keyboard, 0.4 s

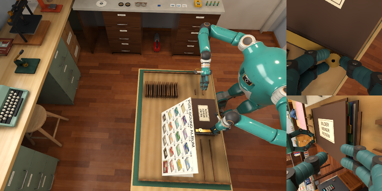R 449 1089 652, -2 51 -86, 3 86 51, 20, tips 0 -19 145, 12 18 147, -12 18 146. L 486 1129 350, 0 100 0, 93 0 36, 14, tips 0 16 146, 12 -15 146, -12 -15 146. Base. Camera 2002, 0 88 48, 100 0 0

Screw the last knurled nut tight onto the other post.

L> e35 x14 thumb 0 10 3 index 0 -6 2 middle 0 -6 2
